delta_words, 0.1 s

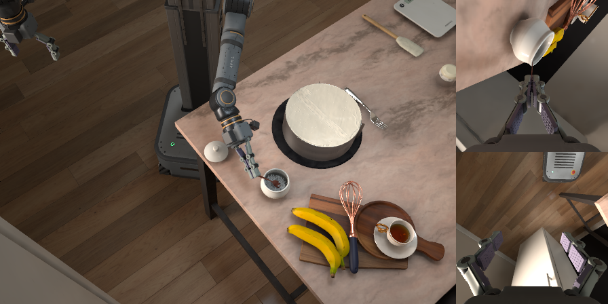R -544 943 813, 0 100 0, 99 0 -14, 106. L 64 1152 549, 40 40 -83, 64 -76 -6, 1. Camera 1245, -1 88 47, 100 1 0

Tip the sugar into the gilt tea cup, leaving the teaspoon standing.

R tipaway 0 open 1 L left 1 up 8 away 3 tipaway 1 cw 2 tipleft 3 close 1
